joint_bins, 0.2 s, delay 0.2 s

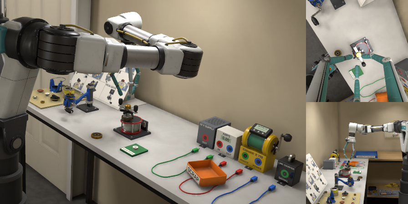R joints 84 36 -82 114 80 -93 149, 567 -69 183, 12 4 -99, 31 -95 0, 36, tips 0 -23 200, 22 12 200, -22 13 200. Torso joints 376. Base. Camera -752 -937 715, 82 46 -33, 52 -85 9

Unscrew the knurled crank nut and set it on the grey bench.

127 122 128 117 133 124 143 37 128 125 129 129 129 129 127 129 129 128 128 128 128
